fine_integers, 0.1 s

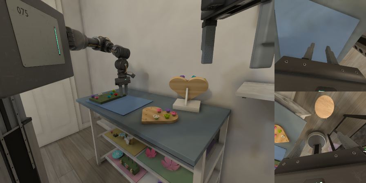R 574 -234 336, 0 0 -100, 0 -100 0, 110. L 342 447 93, 1 0 -100, -65 -76 0, 38. Camera 411 -453 345, 3 97 -26, 100 -4 -5
57385,-23397,33637,-31410,3,11,11000,34235,44665,9305,-29438,10883,-99,3828

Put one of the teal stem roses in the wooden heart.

57382,-23425,33637,-31414,34,3,11000,29871,48662,9242,-29563,10736,16,3828
